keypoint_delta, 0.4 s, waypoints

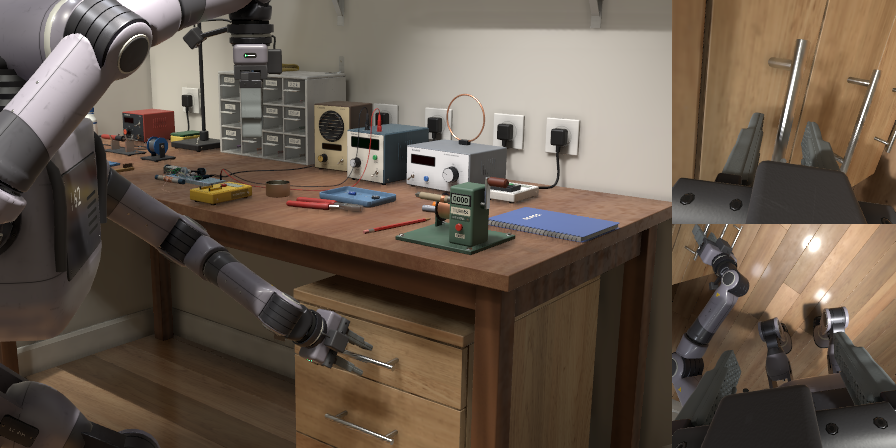R -128 169 1337, 0 100 0, 6 0 -100, 94. L 41 642 1563, 67 58 45, -39 80 -46, 40. Camera 668, 0 24 97, 100 0 0

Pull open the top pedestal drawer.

L500500500516469519485532482
